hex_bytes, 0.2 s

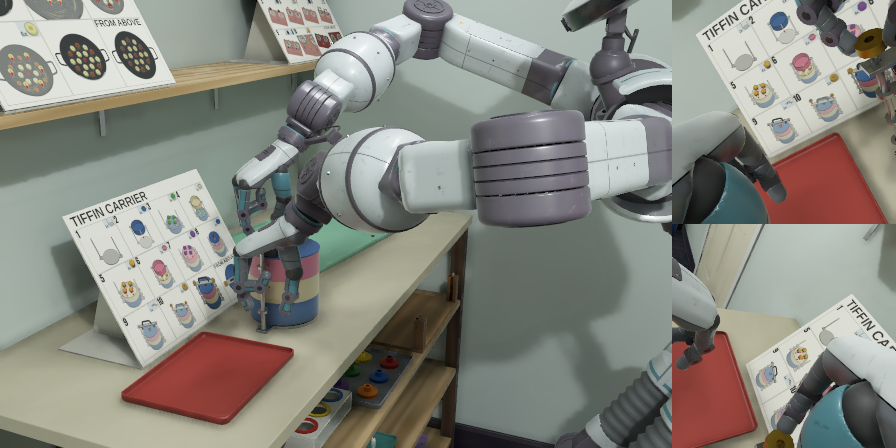R -137 422 1337, 0 100 0, -92 0 -40, 10, tips 23 37 153, 24 79 155, 9 56 78. L -114 499 1165, -1 100 -1, 97 0 -24, 28, tips 21 -25 153, 22 -91 155, 9 -54 93. Base. Camera 635, 0 29 96, 100 -1 0

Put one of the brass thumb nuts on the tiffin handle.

7F38168157FF80D7F2FFF800800800800800800800800800800800800800800800C46800800800800800800800800800800800800
